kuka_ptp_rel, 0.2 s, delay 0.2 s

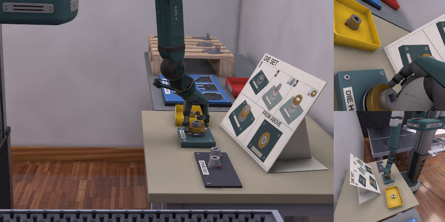R joints -30 84 89 -31 -7, 522 274 52, 5 -6 -100, 82 58 1, 47, tips 15 4 125, 15 89 126, 6 44 74. Torso joints 942. Camera 252 -1343 600, 10 95 -29, 99 -9 4

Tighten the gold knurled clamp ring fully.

PTP_REL {A1 -1.00, A2 1.82, A3 1.14, A4 -8.18, A5 -14.03}
GRIP(47.6)
